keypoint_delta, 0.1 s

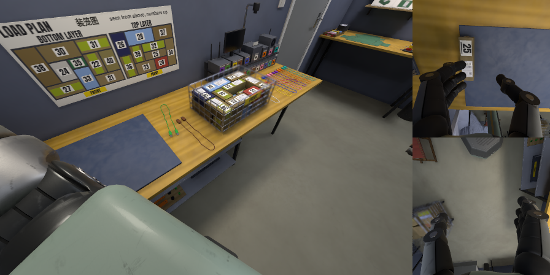R 456 219 115, 0 100 0, -54 0 84, 126, tips 0 -75 145, 23 74 147, 0 74 147, -23 74 147. L -752 407 320, 0 100 0, 80 0 59, 57, tips 0 38 144, 23 -36 146, 0 -37 147, -23 -36 147. Base. Head 29 49. Camera 615, 0 75 66, 100 0 0

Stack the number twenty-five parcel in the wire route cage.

R501501501500499500500499500i500500500m500500500r500500500 L501500501503500503496499497t500500500i500500500m500500500r500499500 B479503521 E500500
